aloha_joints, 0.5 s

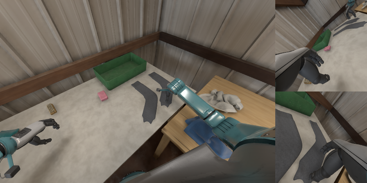R joints 16 35 -14 94 6 -75 55, 490 -410 52, 0 0 -100, 78 -63 0, 80, tips 15 -1 124, 21 94 125, 4 94 125. L joints 68 77 -97 118 33 -16 41, 435 264 143, 21 -15 -97, -79 56 -26, 41, tips 15 -19 125, 21 -74 125, 4 -74 125. Torso joints 379. Base. Head -22 48. Camera 118 -30 634, 62 -25 -74, -38 -93 0
[1.185, 1.338, -1.691, 2.066, 0.575, -0.287, 0.711, 0.42, 0.015, -0.019, 0.125, 0.021, -0.074, 0.125, 0.004, -0.074, 0.125, 0.276, 0.607, -0.245, 1.645, 0.113, -1.301, 0.962, 0.83, 0.015, -0.001, 0.124, 0.021, 0.094, 0.125, 0.004, 0.094, 0.125, 0.379, 0.000, 0.000, 0.000, -0.385, 0.837]

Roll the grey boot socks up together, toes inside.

[1.185, 1.338, -1.691, 2.066, 0.575, -0.287, 0.711, 0.42, 0.015, -0.019, 0.125, 0.022, -0.074, 0.125, 0.004, -0.074, 0.125, 0.278, 0.573, -0.264, 1.553, 0.075, -1.217, 0.973, 0.83, 0.015, -0.001, 0.124, 0.021, 0.094, 0.125, 0.004, 0.094, 0.125, 0.379, 0.000, 0.000, 0.000, -0.382, 0.837]
